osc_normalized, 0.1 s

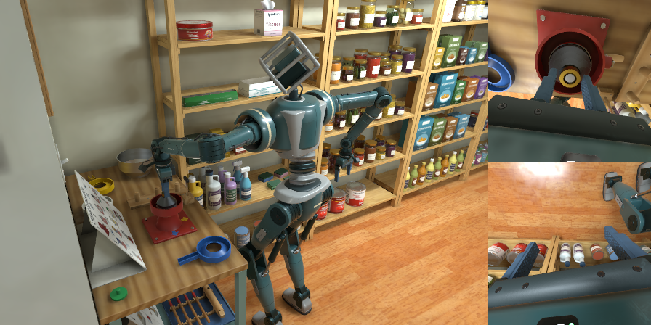R -4 -449 756, -1 0 -100, 0 100 0, 110. L 238 541 957, 0 1 -100, 93 -37 -1, 41. Base. Camera -937 1218 1751, 65 -62 -45, -69 -72 0

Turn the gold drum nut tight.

[0.000, 0.000, 0.000, 0.000, 0.000, 0.000, -1.00, 0.000, 0.000, 0.000, 0.000, 0.000, 0.311, 0.25, 0.000, 0.000, 0.000]
